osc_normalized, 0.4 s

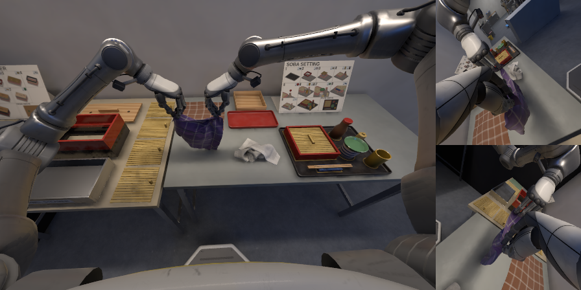R 602 -25 1086, 4 0 -100, 0 100 0, 0, tips 18 44 133, 24 59 135, 6 52 134, -11 52 132. L 600 138 1086, 3 0 -100, 0 100 0, 0, tips 18 -47 133, 25 -62 136, 7 -60 135, -11 -55 131. Base. Head -3 50. Camera 134 -3 1453, 64 -3 -77, -5 -100 0

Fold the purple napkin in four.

[-0.333, -0.011, 0.062, 0.000, 0.000, 0.000, 1.00, 0.000, 0.000, 0.000, 0.000, 0.000, 0.000, 0.000, 0.000, 0.000, 0.000, 0.000, 0.000, -0.326, -0.005, 0.060, 0.001, -0.007, 0.001, 1.00, 0.000, 0.000, 0.000, 0.000, 0.000, 0.000, 0.000, 0.000, 0.000, 0.000, 0.000, 0.000, 0.000, 0.000, 0.000, 0.000, 0.000]
